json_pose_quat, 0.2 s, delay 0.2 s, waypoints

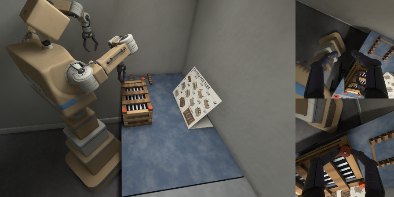R 397 -100 175, 0 0 -100, 94 34 0, 28, tips 0 -22 146, 0 22 147. L 380 209 350, 0 0 -100, 94 -34 0, 34, tips 0 26 146, 0 -25 146. Base. Camera -229 -816 821, 60 43 -68, 60 -80 2
{"right": {"position": [0.397, -0.100, 0.175], "rotation": [0.001, -0.574, -0.819, 0.002], "gripper": 0.028, "thumb": [0.000, -0.022, 0.146], "index": [0.000, 0.022, 0.147]}, "left": {"position": [0.380, 0.209, 0.350], "rotation": [0.000, 0.819, 0.574, -0.001], "gripper": 0.034, "thumb": [0.000, 0.026, 0.146], "index": [0.000, -0.025, 0.146]}, "base": [0.000, 0.000, 0.000]}

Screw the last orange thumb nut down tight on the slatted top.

{"right": {"position": [0.397, -0.100, 0.177], "rotation": [0.000, -0.483, -0.876, 0.000], "gripper": 0.036, "thumb": [0.000, -0.027, 0.146], "index": [0.000, 0.026, 0.147]}, "left": {"rotation": [-0.002, 0.819, 0.574, -0.001], "thumb": [0.000, 0.025, 0.145]}}
